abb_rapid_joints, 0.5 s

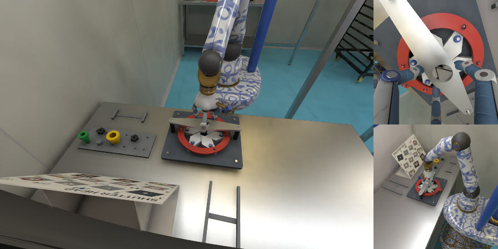R joints 1 15 -13 124 6 41 43, 421 -77 109, 2 1 -100, 48 -88 1, 61, tips 0 -34 145, 43 24 147, -27 17 145. Torso joints 559. Base. Camera 920 -62 620, -67 -12 -73, -17 99 -1
MoveAbsJ [0.7,14.6,-13.2,123.6,6.0,41.1,43.2], vmax, fine, tool0;
g_MoveTo 60.7;
Set_thumb [0.0,-33.8,145.2];
Set_index [43.4,23.8,146.8];
Set_middle [-27.0,16.8,145.3];
Set_torso [558.7];
Set_base [0.0,0.0,0.0];

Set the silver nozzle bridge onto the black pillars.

MoveAbsJ [0.8,15.3,-13.1,123.6,6.2,40.5,43.0], vmax, fine, tool0;
g_MoveTo 45.4;
Set_thumb [1.0,-25.7,142.9];
Set_index [10.0,4.8,135.8];
Set_middle [-10.4,20.1,140.2];
Set_base [0.0,0.1,0.0];
